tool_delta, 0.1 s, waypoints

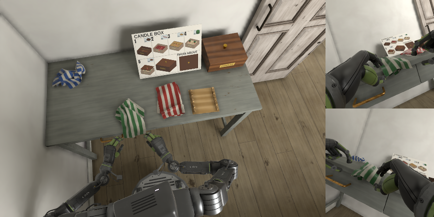R -111 1209 278, -63 57 53, -18 -77 61, 30, tips 15 25 124, 23 70 125, 6 70 125, -10 40 66, -21 39 59. L -266 1208 257, 39 57 72, 9 75 -65, 32, tips 15 -23 125, 24 -71 125, 6 -71 125, -10 -40 66, -21 -39 59. Base. Camera 2052, -2 93 36, 100 2 0

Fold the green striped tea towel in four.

R498499502497499503501t500498500i500500500m500500500r500500500l499500500 L503503502503501500499t500500500i500500500m499499500r500500500l501501500 B500500500
